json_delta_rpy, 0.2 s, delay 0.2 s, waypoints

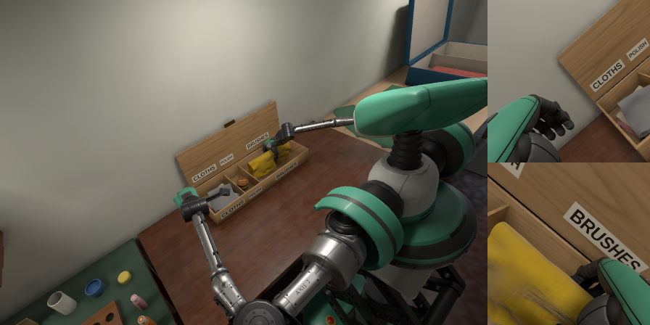R 645 -79 862, 1 0 -100, 100 2 1, 39, tips 16 21 124, 21 76 126, 4 74 125, -13 72 122, -28 71 109. L 512 413 1028, 29 -5 -95, -94 16 -30, 49, tips 15 -14 124, 21 -79 125, 4 -79 125, -13 -79 121, -28 -82 109. Base. Camera -99 560 1692, 64 -40 -65, -63 -76 -15

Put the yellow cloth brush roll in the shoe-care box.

{"right": {"position": {"x": -11.3, "y": -1.0, "z": -14.0}, "rotation": {"roll": -0.1, "pitch": -0.4, "yaw": -0.3}, "grip": 0.25, "thumb": {"thumb_x": 0.0, "thumb_y": 15.3, "thumb_z": -3.1}, "index": {"index_x": 0.0, "index_y": -8.8, "index_z": -1.2}, "middle": {"middle_x": 0.1, "middle_y": -4.7, "middle_z": -1.1}, "ring": {"ring_x": 0.4, "ring_y": -2.2, "ring_z": -1.1}, "little": {"little_x": 0.1, "little_y": 0.7, "little_z": 0.0}}, "left": {"position": {"x": -0.4, "y": -0.1, "z": 0.9}, "grip": 0.51, "thumb": {"thumb_x": 0.3, "thumb_y": -0.7, "thumb_z": 0.0}, "index": {"index_x": -0.1, "index_y": 0.3, "index_z": 0.0}, "middle": {"middle_x": 0.0, "middle_y": -0.1, "middle_z": 0.0}, "ring": {"ring_x": 0.1, "ring_y": 1.1, "ring_z": 0.1}, "little": {"little_x": 0.1, "little_y": -0.2, "little_z": 0.0}}, "base": {"forward": 0.1, "left": 0.8, "turn_left": 0.0}}
